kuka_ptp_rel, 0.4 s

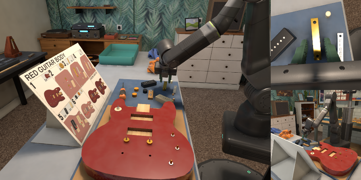R joints -12 28 103 -34 56 114, 500 -65 60, 7 -46 -89, -99 -16 0, 34. Torso joints 337. Camera 307 824 471, 34 -82 -47, -92 -39 0

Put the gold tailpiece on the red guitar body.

PTP_REL {A1 0.51, A2 0.86, A3 0.63, A4 -0.69, A5 -1.46, A6 0.63}
